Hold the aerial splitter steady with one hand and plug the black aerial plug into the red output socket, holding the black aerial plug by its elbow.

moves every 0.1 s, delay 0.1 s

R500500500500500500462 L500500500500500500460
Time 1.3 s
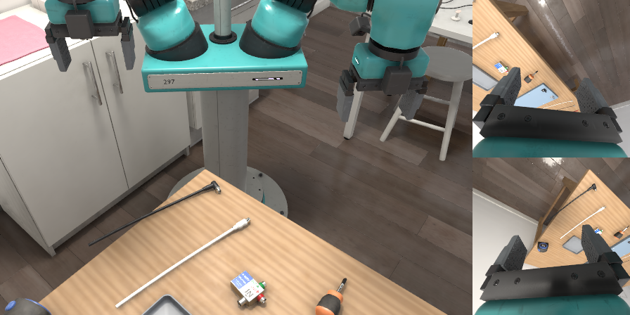C543 R441584403500600500600500506094 L554597388500600500600500506094

R500500500500501500500 L497502501500501500460
R500500499500503500500 L492504502500504500460
R500500498500506500500 L485508503500507500460
R500500498500509500500 L479512504500510500460
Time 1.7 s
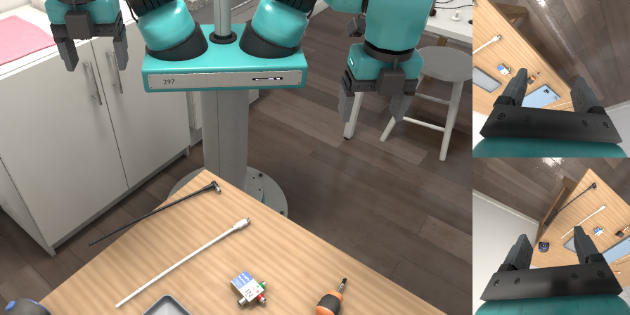C543 R441584403500600500600500501062 L551599389500600500600500500065

R500500498500512500500 L471516505500513500461
R500500497500514500500 L466518507500515500500
R500500496500516500500 L461521508500517500500
R500500496500518500500 L459522508500519500500
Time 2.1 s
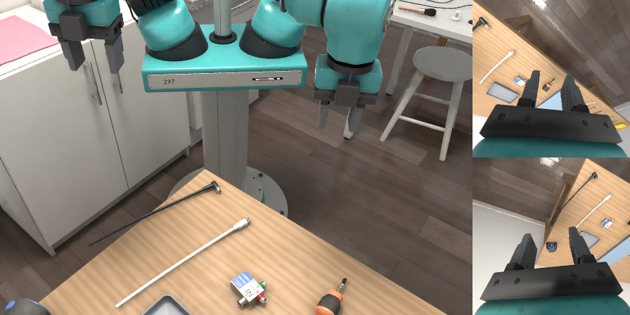C543 R441584401500600500598500481056 L536607392500600500598500478029

R500501496500518500500 L458523508500520500500
R500500496500518500500 L459522508500519500500
R500500496500518500500 L458523508500519500500
R501500496500518500500 L459522508500519500500
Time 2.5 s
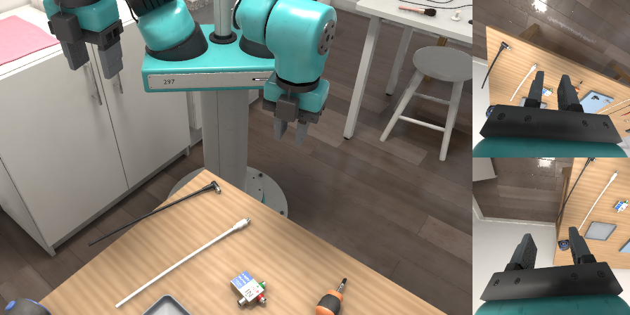C543 R442584400500600500589500454056 L518617395500600500587499451026

R501500496500518500500 L459524509500519501500
R500500496500518500500 L459525509500519501500
R500500496500518500500 L461526508500519500500
R500500496500518500500 L462528507500519500500
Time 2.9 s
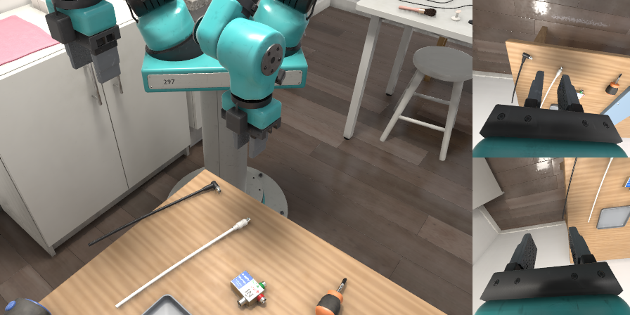C543 R442584398500600500573500432056 L500628399500600500569500428026

R501500496500517500500 L464530507500518500500
R500501496500516500500 L465533507500516500500
R500500497500514500500 L472532506500511500500
R500500497500512500500 L479530504
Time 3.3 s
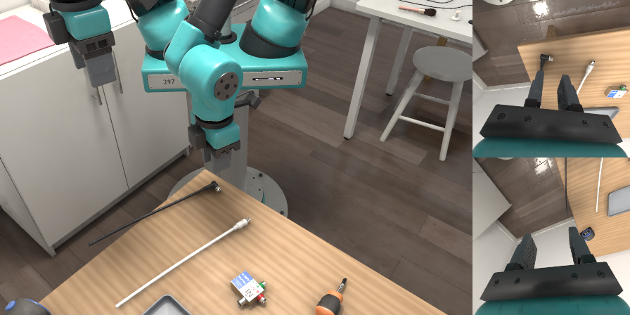C543 R442584396500600500554500416056 L486642402501600500551499414026

R501500498500510500500 L485525503500501501500
R500500499500507500500 L490518502
L494510501
R500500500500501500500 L498505501
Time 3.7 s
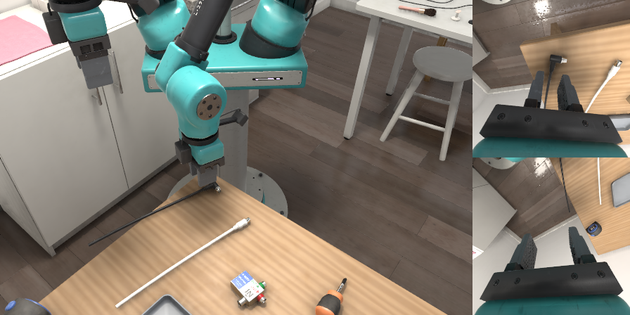C543 R442584396500600500545500411056 L481650403500600500550500413026

hold
hold
hold
L500504499
L500509498
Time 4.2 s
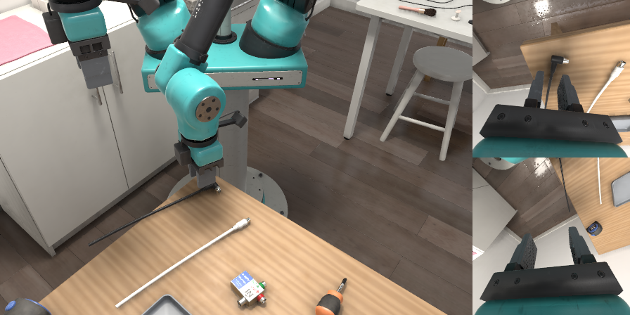C543 R442584396500600500545500411056 L481651403500600500550500413026

L500513498500499500500
L499514499500498500500
L499514499
L500511499
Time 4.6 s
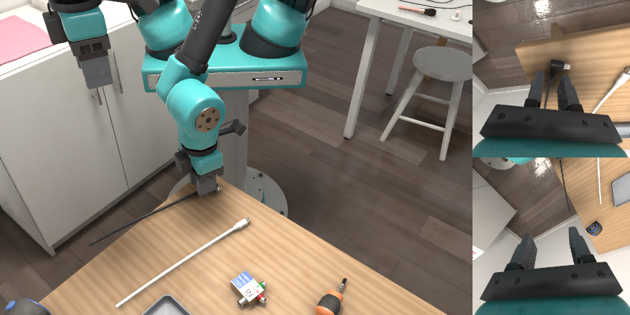C543 R442584396500600500545500411056 L480657402500600500551500414026

L501508500
L500506500
hold
L500501500
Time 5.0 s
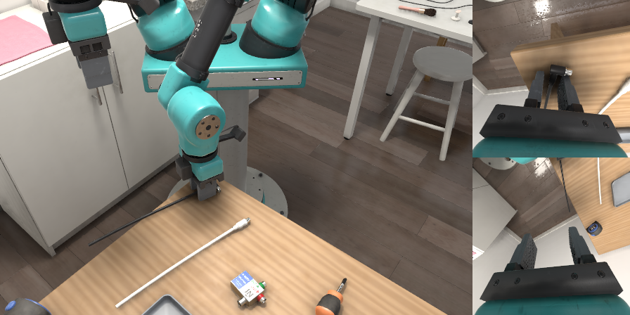C543 R442584396500600500545500411056 L481659402500600500551500414026

L500500500500500500474
hold
hold
hold
